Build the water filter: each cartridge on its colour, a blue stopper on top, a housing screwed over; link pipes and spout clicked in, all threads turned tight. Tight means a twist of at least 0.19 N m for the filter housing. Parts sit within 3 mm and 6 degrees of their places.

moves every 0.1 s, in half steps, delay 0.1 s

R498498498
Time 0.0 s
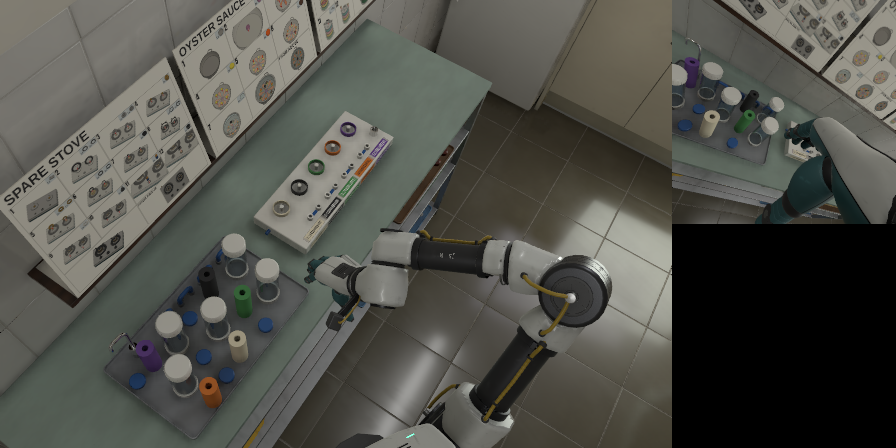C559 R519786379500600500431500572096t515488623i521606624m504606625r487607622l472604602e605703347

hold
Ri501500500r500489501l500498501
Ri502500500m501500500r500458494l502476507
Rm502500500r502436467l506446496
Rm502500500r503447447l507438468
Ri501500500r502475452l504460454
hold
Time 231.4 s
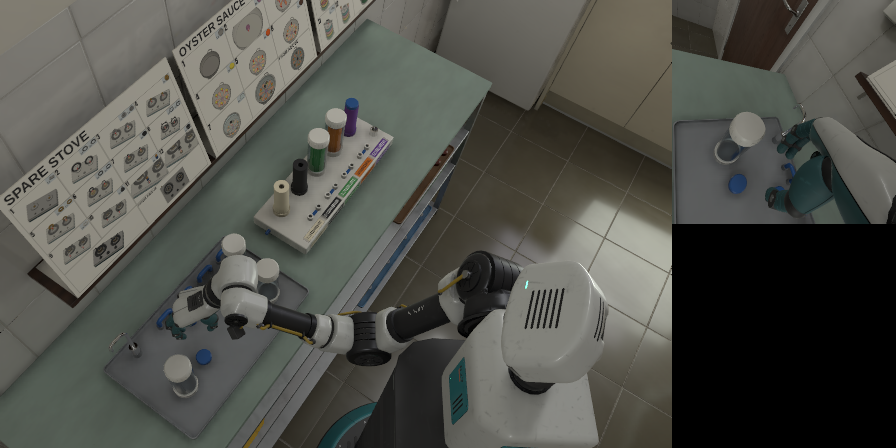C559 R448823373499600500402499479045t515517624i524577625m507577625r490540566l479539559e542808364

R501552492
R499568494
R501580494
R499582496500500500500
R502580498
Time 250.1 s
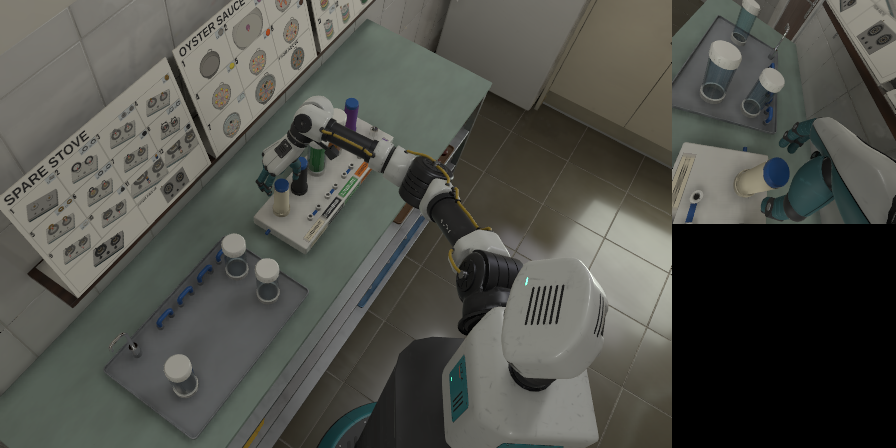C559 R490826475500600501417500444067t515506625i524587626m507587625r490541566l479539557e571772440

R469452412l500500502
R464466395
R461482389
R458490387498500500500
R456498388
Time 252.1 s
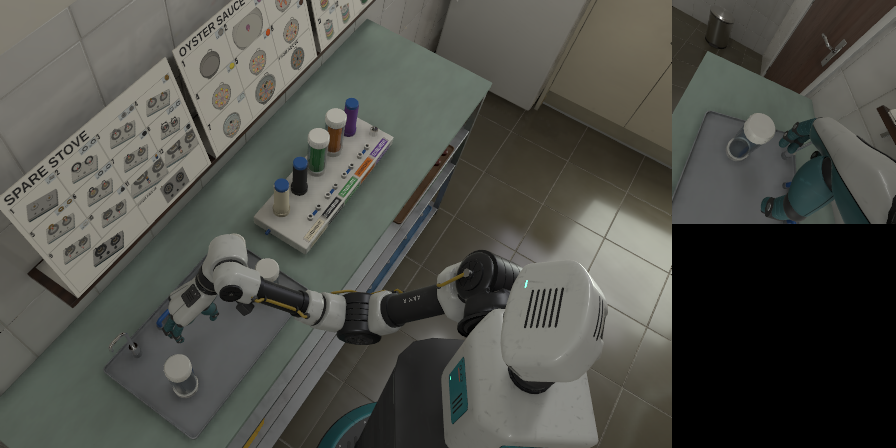C559 R447821371500600500417500444067t515506625i524587626m507587625r490540566l479539559e537805374

R462510411
R475510435
R486506464
R495502485
hold
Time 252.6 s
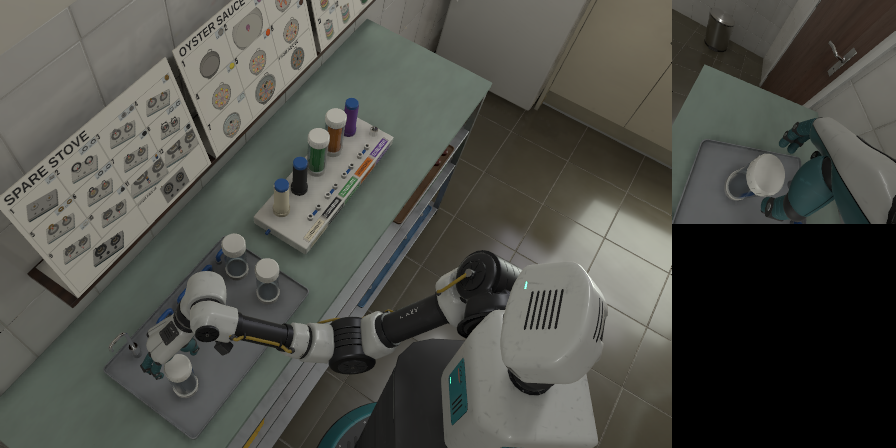C559 R439824355500600500417501444067t515506625i524587626m507587625r490540566l479539559e532800358

hold
hold
R502512498
R502528498
R504536497
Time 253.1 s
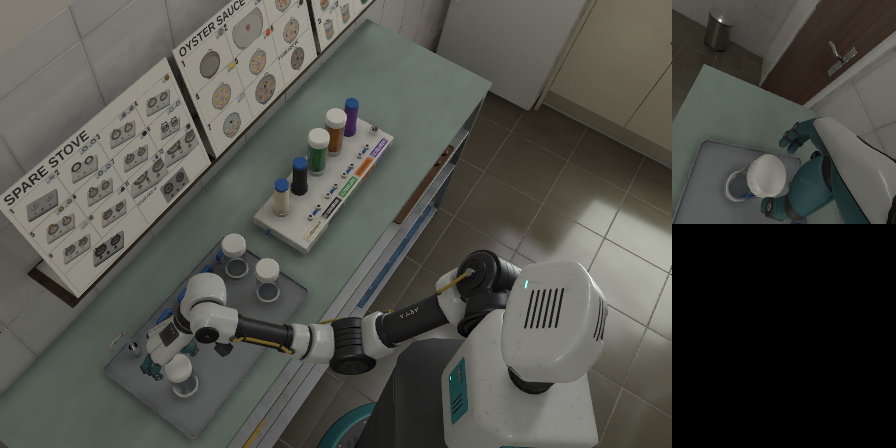C559 R439826355500600500417500444067t515506625i524587626m507587625r490540566l479539559e532800357

R504530497
R504522497
R502516498
hold
hold
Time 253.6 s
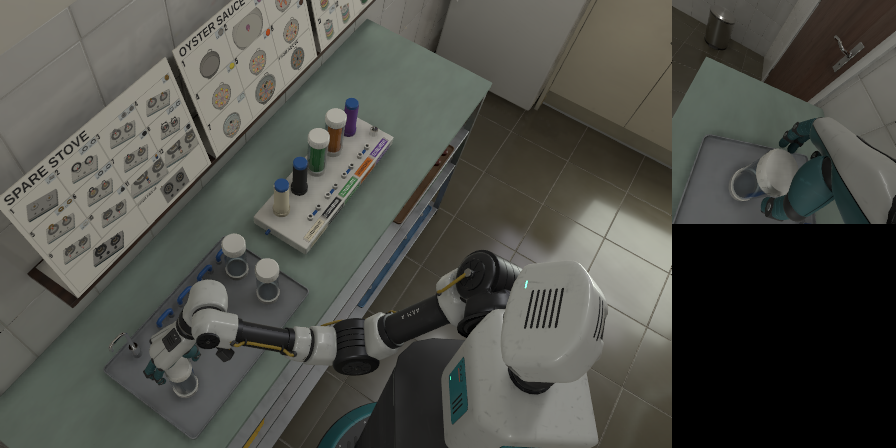C559 R439833355500600500417500444067t515506625i524587626m507587625r490540566l479539559e534802357

hold
Rt500505500i500494500m500494500
Rt500511500i500488500m500488500
Rm500488500
Rt500510500m500493500
Rt500503499i499499499m500499499
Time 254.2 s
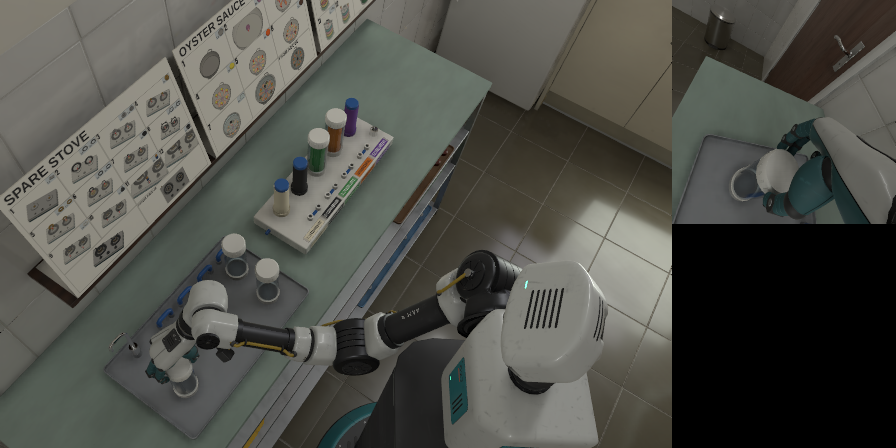C559 R439833355500600500417500444053t515511625i524579626m507579626r490540566l479539559e534802358

Rt501511498i499496499m500496498r500500498l500500498
Rt501519497i499492498m499492497r500500497
Rt501520497i499491499m499491498l501500497
R502494500t501521497i499488499m500489498r500500497
R505484505i499489499m500489498r500500497l501501498
R507468517l501501498
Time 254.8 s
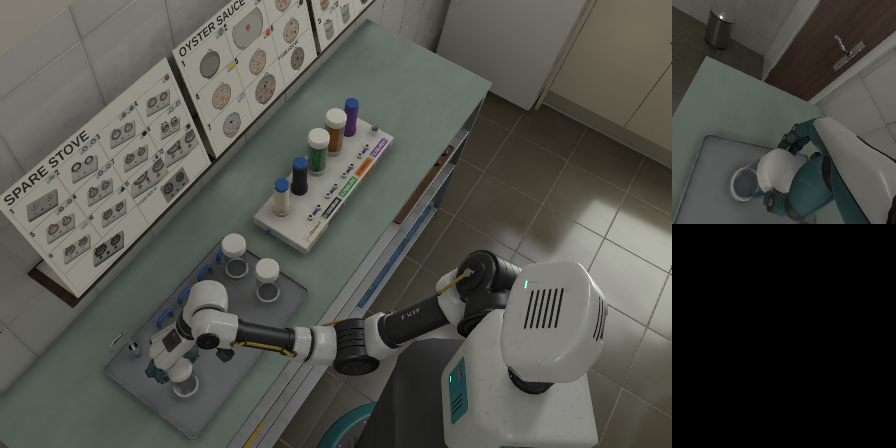C559 R439833355500600500417500444051t515513624i524579625m506579625r490540563l479539556e534802358

R513448540r500500497l500500498
R517432562500502500500l500500498
R521426578r500500497l500500498
R524426583500504500500
R525426585500504500500r500501498l500501498
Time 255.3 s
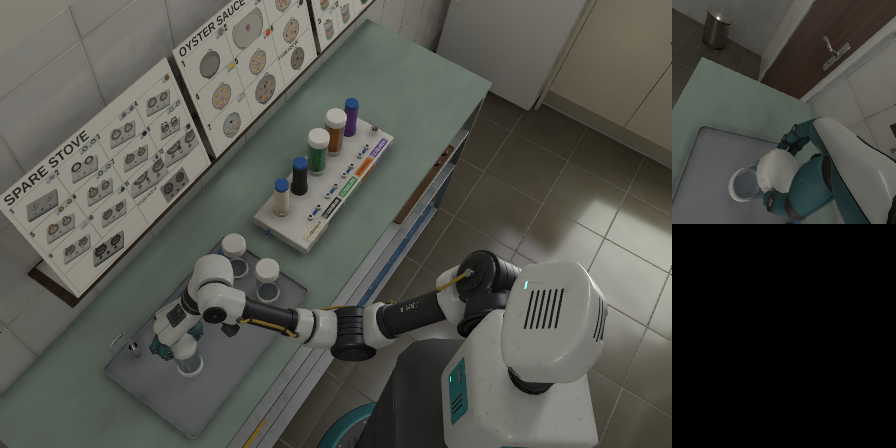C559 R442821366500600500416500445051t515512624i524578625m506578625r491540559l479540553e533802366

R525426585500504500500
R525426585500506498500
R527426587500508498500t500521497r499501499l500501499
R527426587500510500500
R529428586500510500500
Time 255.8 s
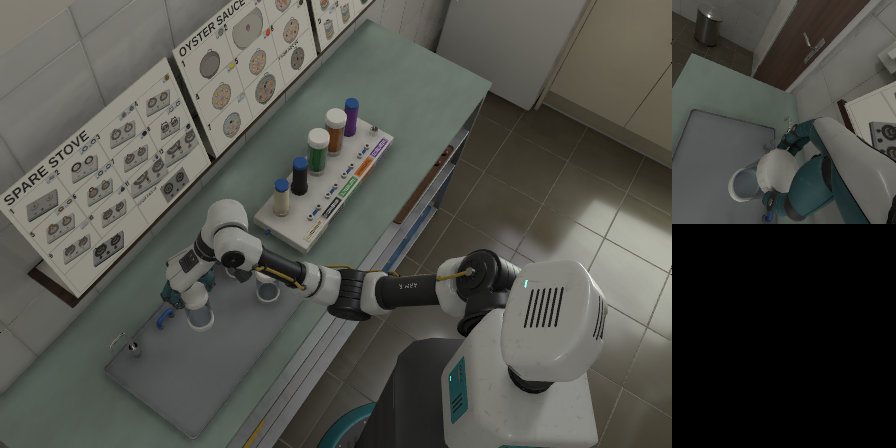C559 R448803388500600500414500449051t515512624i524578625m506578625r490541557l479541551e532798387

R529430586500510500500r500502499
R529430586500508500500
R529432584500506500500
R526436579500504500500
R521450561
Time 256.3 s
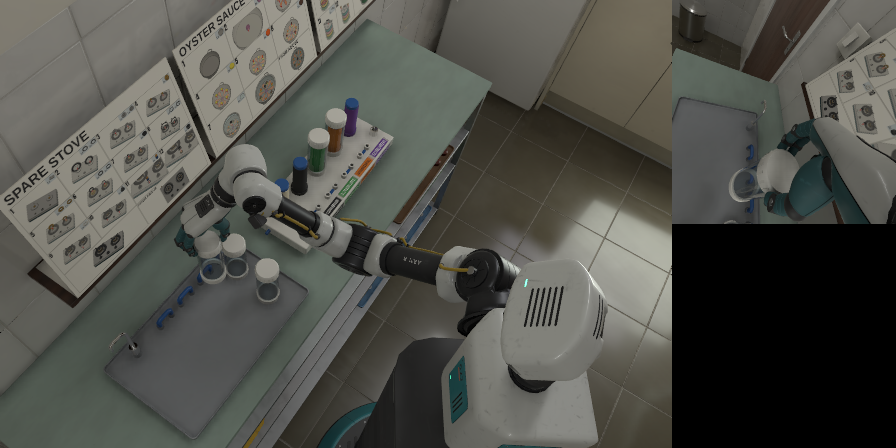C559 R455787410500600500410500456051t514512624i524578625m506578625r490543556l478542551e536788409

R515466538
R507480517
hold
hold
hold
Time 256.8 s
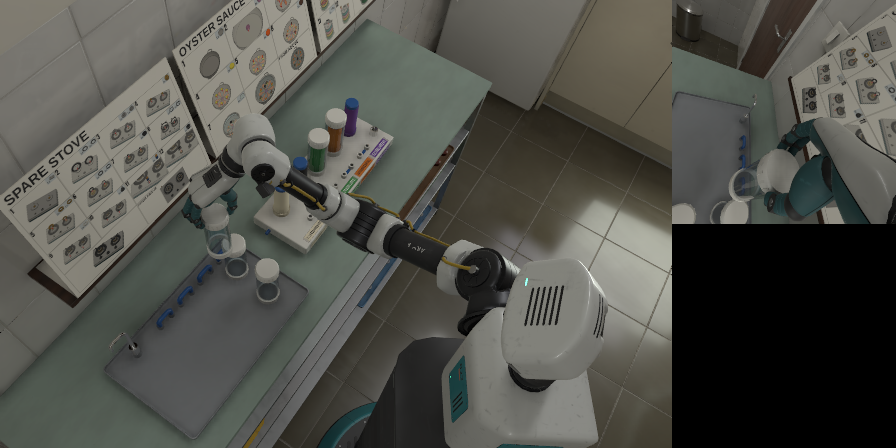C559 R457780420500600500410500457051t514512624i524578625m506578625r490543556l478542551e538781417

R504496497500502500500
hold
hold
hold
B500499500
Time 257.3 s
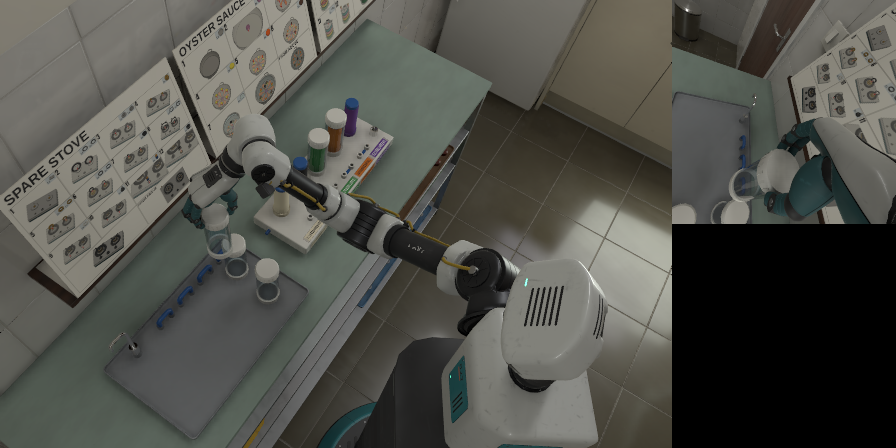C559 R458780420500600500410500457051t514512624i524578625m506578625r490543556l478542551e538782417

Rt502521497 B499497499
B497493497
B495488496
B494483495
B493479493
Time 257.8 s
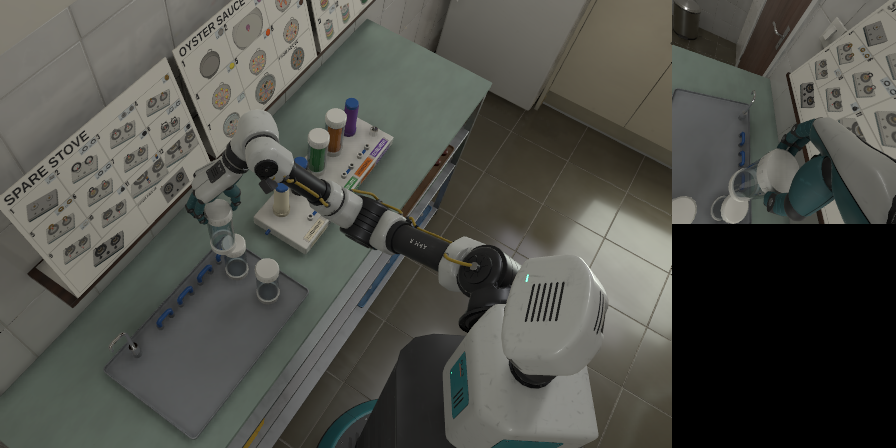C559 R460780424500600500409500458051t515512624i524578625m506578625r490543556l478542551e540782420

R502496500 B492476492
B490473491
B489470490
B488466488
B487463487
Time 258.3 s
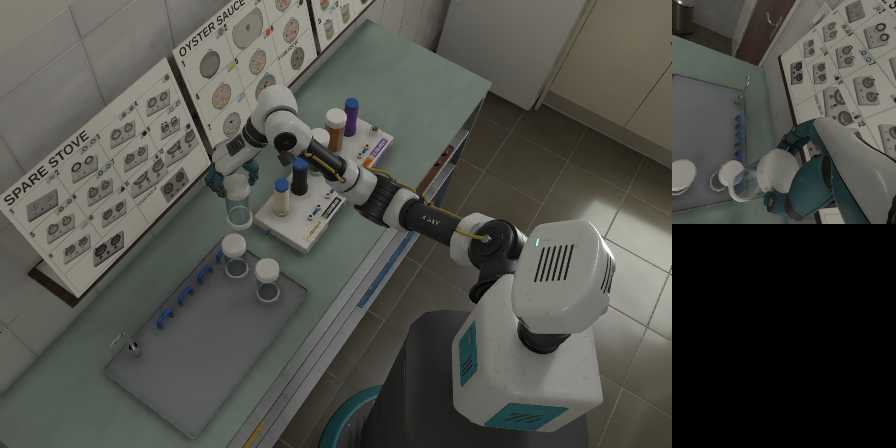C559 R468780442500600500408500461051t515512624i524578625m506578625r490543556l478542551e548782434

B486461486
B485459486
B485457485
B484455485
B484455485
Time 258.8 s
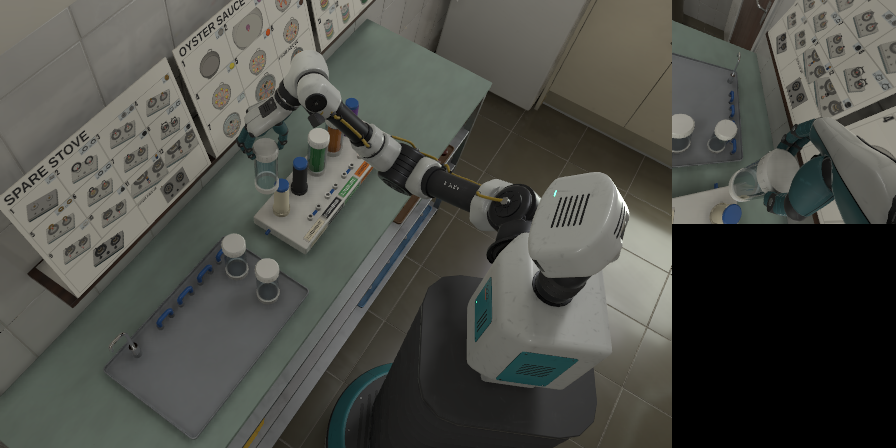C559 R483780469500600500406500466051t515512624i524578625m506578625r490543556l478542551e562782456

B484455485
B484454484
B484455484
B484455485
B484455485
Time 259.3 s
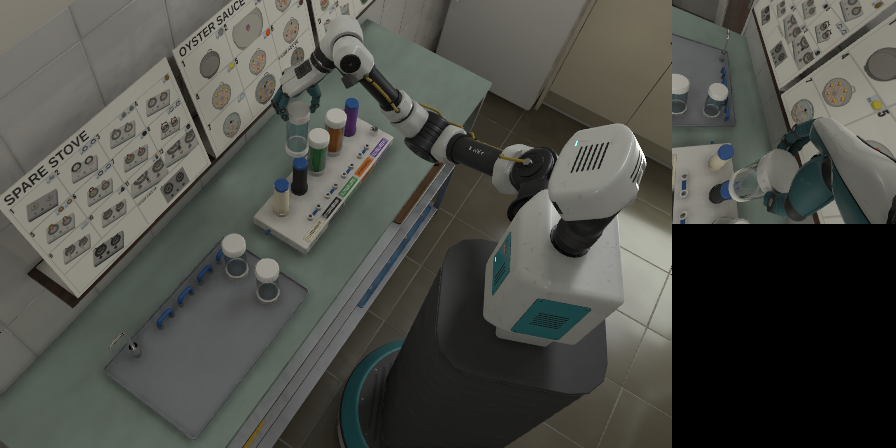C559 R501780497500600500404500471051t515512624i524578625m506578625r490543556l478542551e578782480

B484458485
B485459486
B486461487
B487464488
B488466488
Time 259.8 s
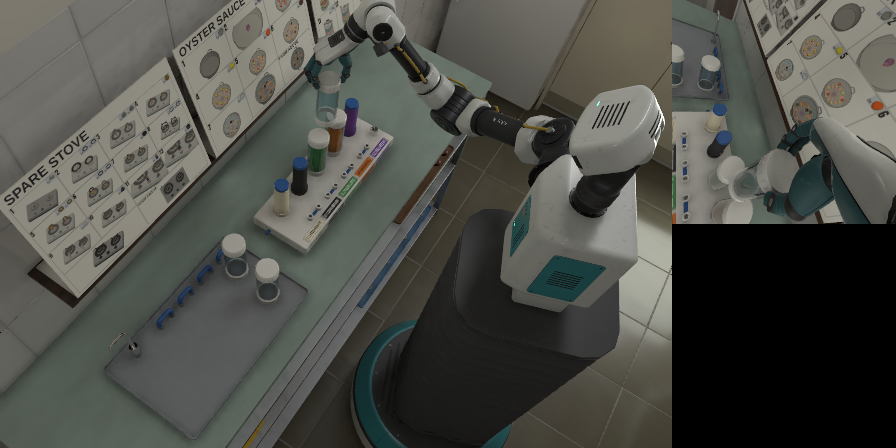C559 R519780523500600500403500476051t515512624i524578625m506578625r490543556l478542551e595782502

B489469489
B491473491
B492476492
B493480493
B494484494
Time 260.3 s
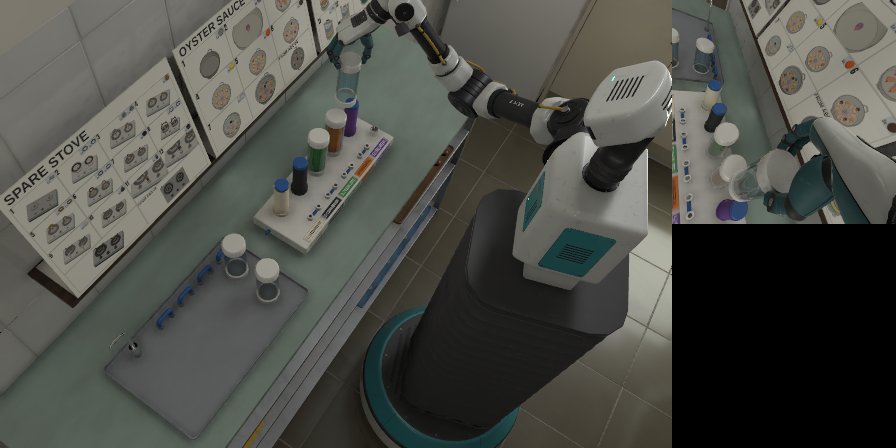C559 R532780539500600500402500479051t515512624i524578625m506578625r490543556l478542551e608782516

B496488496
B497493498
hold
hold
hold
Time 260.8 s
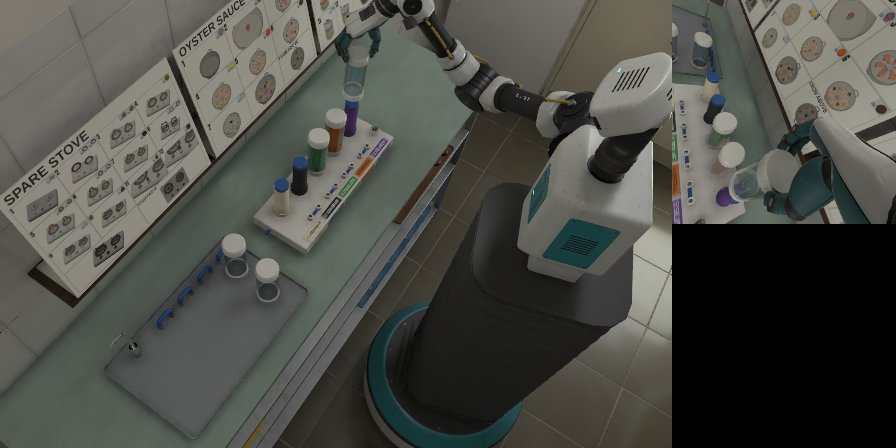C559 R536780544500600500402500480051t515512624i524578625m506578625r490543556l478542551e613782521

R502496498
hold
hold
hold
hold
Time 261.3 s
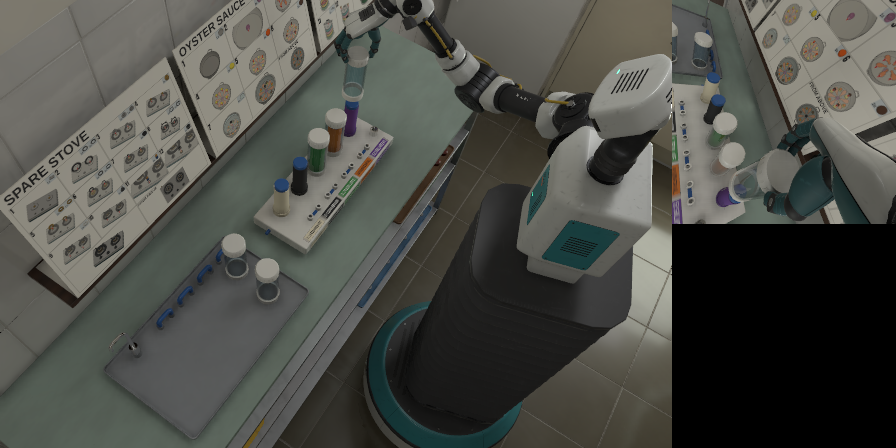C559 R536780544500600500402500480051t515512624i524578625m506578625r490543556l478542551e613782522

hold
R502504500
R505514505
R508528513
R509534515500502500500
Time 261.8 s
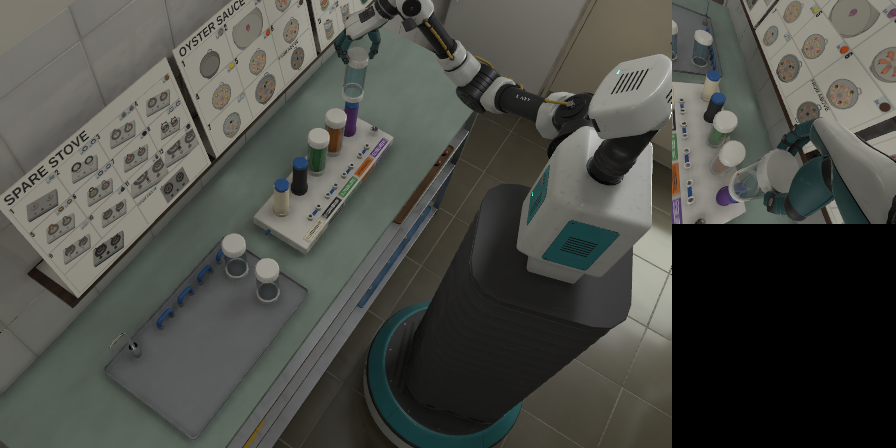C559 R536782545500600500402500480051t515512624i524578625m506578625r490543556l478542551e614782522

R508530511
R505524503
R502510500
hold
hold
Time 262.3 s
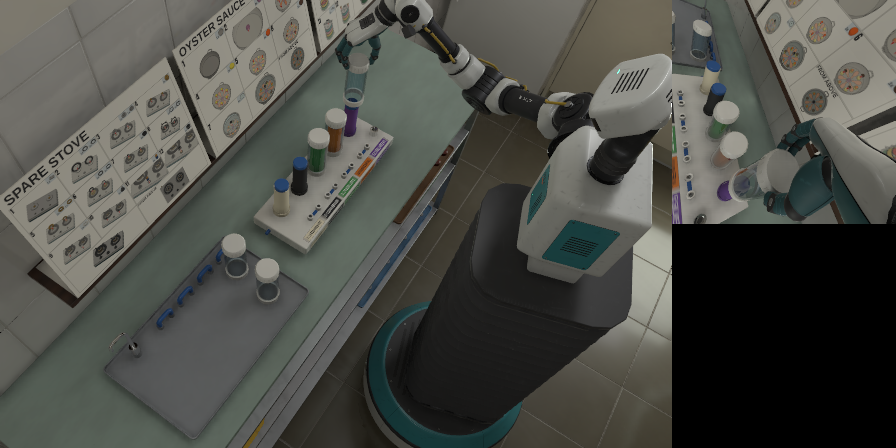C559 R537789547500600500402500481051t515512624i524578625m506578625r490543556l478542551e618784523

R502504498
R500512498
R500522498
R501528496
R503540495
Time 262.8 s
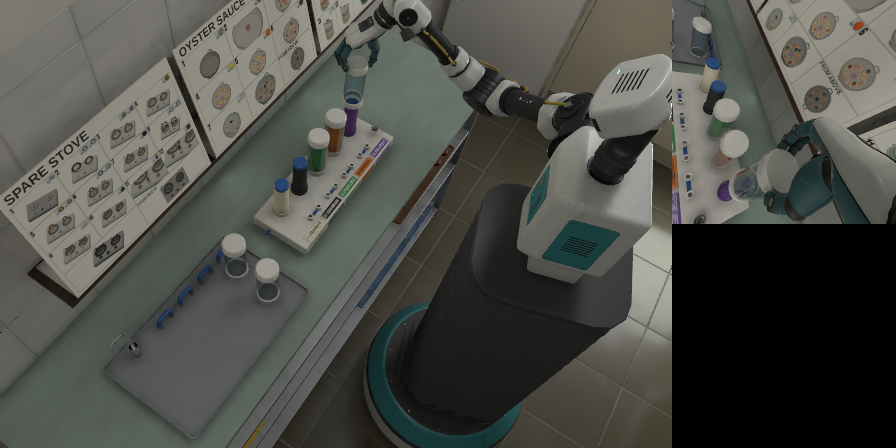C559 R537792547500600500402500481051t515512624i524578625m506578625r490543556l478542551e619785522

R501546496i498489498m501489497
R502552498
R502554498
R501556496
R501554496
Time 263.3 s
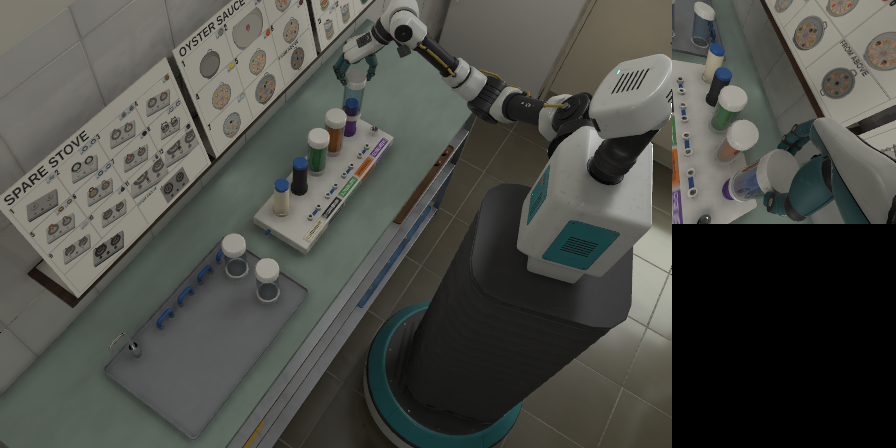C559 R537806547500600500402500481051t515512624i524578625m507578625r490543556l478542551e623790520

R501548496
R502544498502500502500
R502536498
R502530498
R502518498
